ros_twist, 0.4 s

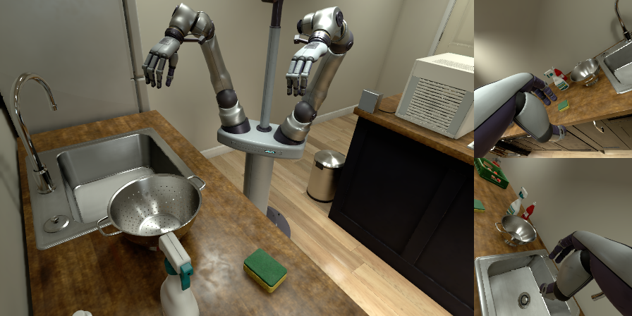R 577 -239 1225, 25 -10 -96, 97 2 25, 56, tips 17 15 137, 26 87 138, 6 88 138, -15 89 134. L 542 206 1257, 31 3 -95, -92 27 -29, 56, tips 17 -16 137, 26 -88 138, 6 -88 138, -15 -88 134. Camera 1387 289 1547, -80 -25 -55, -32 94 5

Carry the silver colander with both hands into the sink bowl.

right_twist: {linear: {x: 0.161, y: 0.062, z: -0.075}, angular: {x: -0.12, y: -0.16, z: 0.35}}
right_gripper: {position: 0.056}
right_thumb: {thumb_x: 0.000, thumb_y: 0.000, thumb_z: 0.000}
right_index: {index_x: 0.000, index_y: 0.000, index_z: 0.000}
right_middle: {middle_x: 0.000, middle_y: 0.000, middle_z: 0.000}
right_ring: {ring_x: 0.000, ring_y: 0.000, ring_z: 0.000}
left_twist: {linear: {x: 0.189, y: -0.126, z: -0.075}, angular: {x: 0.05, y: -0.24, z: -0.19}}
left_gripper: {position: 0.056}
left_thumb: {thumb_x: 0.000, thumb_y: 0.000, thumb_z: 0.000}
left_index: {index_x: 0.000, index_y: 0.000, index_z: 0.000}
left_middle: {middle_x: 0.000, middle_y: 0.000, middle_z: 0.000}
left_ring: {ring_x: 0.000, ring_y: 0.000, ring_z: 0.000}
